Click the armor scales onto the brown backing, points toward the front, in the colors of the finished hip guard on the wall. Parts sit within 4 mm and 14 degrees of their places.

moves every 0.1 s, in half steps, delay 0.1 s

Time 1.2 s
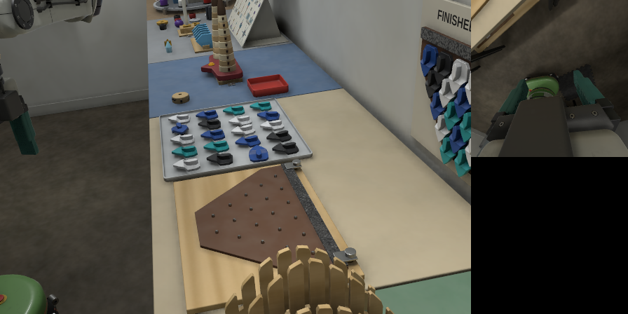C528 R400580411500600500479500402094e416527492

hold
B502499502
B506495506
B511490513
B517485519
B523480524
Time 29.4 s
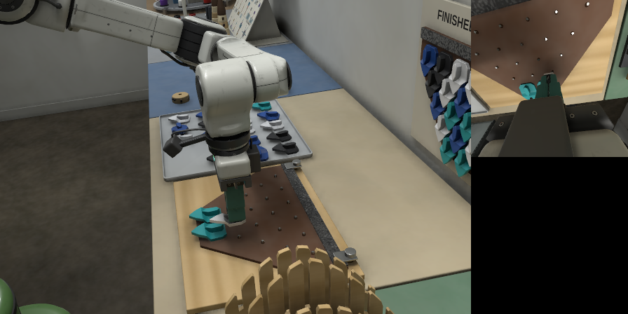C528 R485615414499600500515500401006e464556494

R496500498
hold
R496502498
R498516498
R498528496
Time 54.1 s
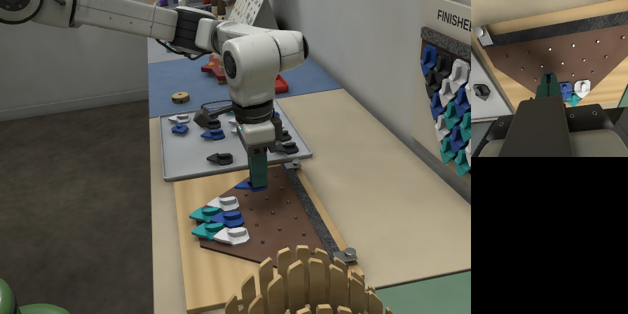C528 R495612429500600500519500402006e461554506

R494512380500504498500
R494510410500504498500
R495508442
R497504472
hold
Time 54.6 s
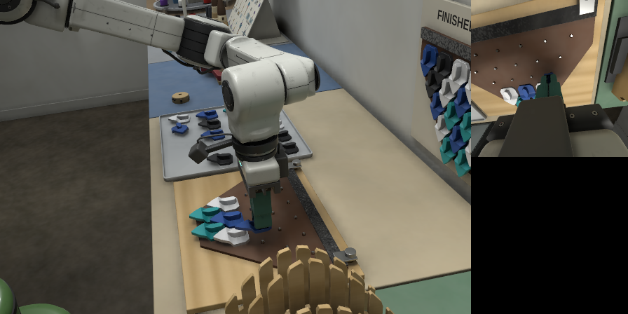C528 R495615408500600500517500401006e466554487

hold
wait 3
R498498500
hold
hold
hold
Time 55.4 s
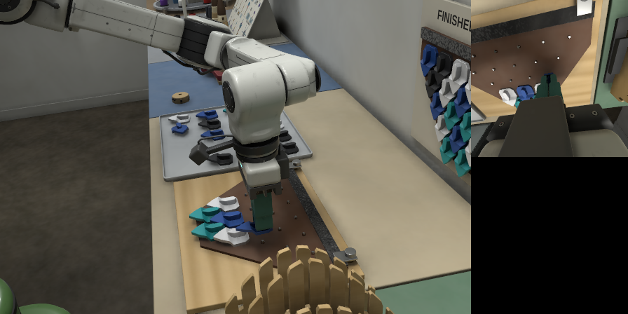C528 R495615409500600500517500401006e466554487

R496514498
R496530498
R496532498
R496526498
R496522498
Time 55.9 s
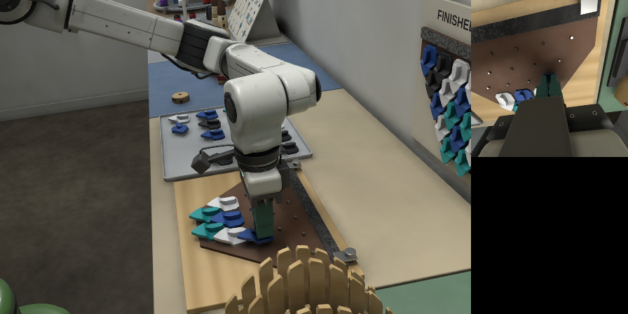C528 R496620409500600500517500401008e464557487

R496520498
R498520500
R498524500e497512486
R498512500
R498500500
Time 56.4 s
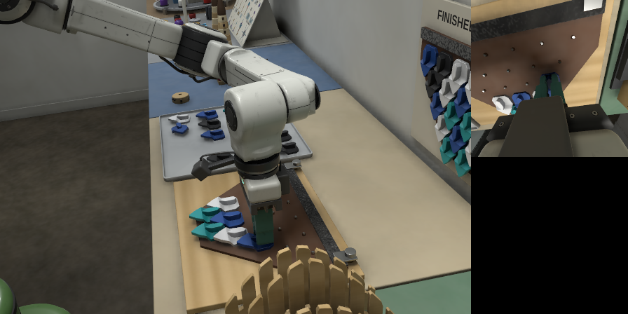C528 R495622409500600499516499401010e464557487

R498496500
hold
hold
R498496500500500500512
R498498500
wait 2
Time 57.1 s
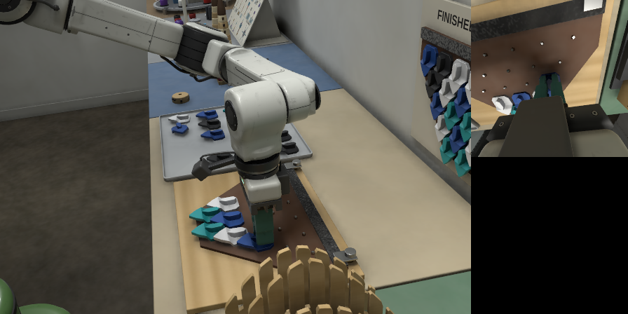C528 R495622409500600499517499401018e464557487

hold
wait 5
R496498496
hold
hold
hold
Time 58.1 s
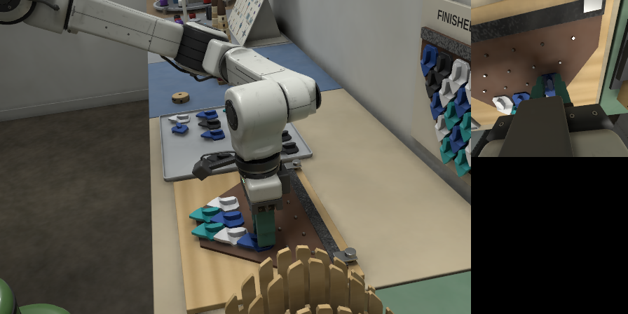C528 R496622409500600499517499401023e464557487

R494484502
R493470512
R494468546
R492476582e487500567
R493484608500502500500e476502589
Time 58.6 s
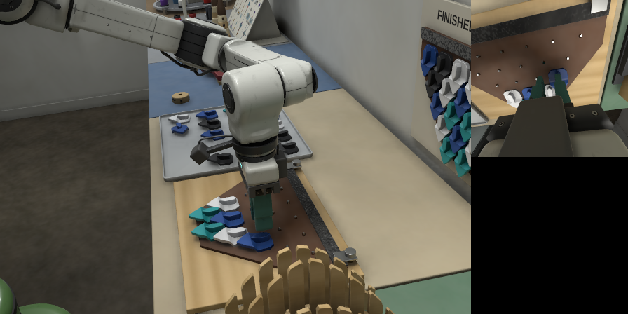C528 R495616419500600499517499401023e463555497

R493488618e466506593
R490490622502502500500e458506590
R490492622502502502500e452504588
R490494622500504502500e448502582
R490496624e447502574
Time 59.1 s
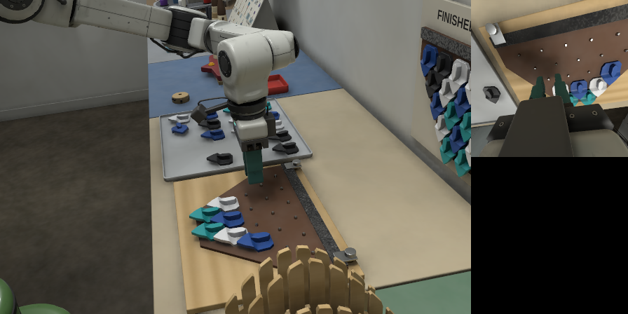C528 R493614452500600499514499401023e450554526

R492498622502502500500e445500568
R492498622502502500500e445500558
R492498622e446498552
R492498624500502500500e448498544
R492500624500504500500e452496536
